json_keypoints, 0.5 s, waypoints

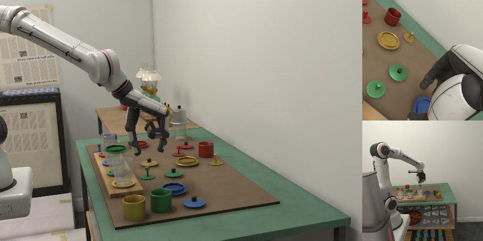R 559 -170 914, -1 -2 -100, 99 16 -1, 32, tips 22 29 177, 22 104 178, 9 62 106, -14 57 94, -30 55 84. Base. Camera 307 -1441 1270, 26 94 -21, 96 -28 -3
{"arm": {"points": [560.1, -168.4, 1034.0, 533.5, -174.6, 914.2, 585.3, -166.3, 913.8], "thumb": [21.6, 29.4, 176.9], "index": [21.6, 104.1, 178.5], "middle": [9.2, 62.1, 105.5], "ring": [-14.2, 57.4, 93.7], "little": [-30.0, 55.5, 84.4]}, "base": [0.0, 0.0, 0.000]}

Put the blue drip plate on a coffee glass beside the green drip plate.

{"arm": {"points": [611.4, -231.3, 971.7, 584.7, -235.5, 851.9, 637.0, -238.1, 851.8], "thumb": [21.7, 28.8, 176.8], "index": [21.6, 104.2, 178.1], "middle": [9.1, 62.6, 104.9], "ring": [-14.4, 56.7, 92.9], "little": [-29.7, 55.4, 84.3]}, "base": [0.0, -0.1, 0.000]}
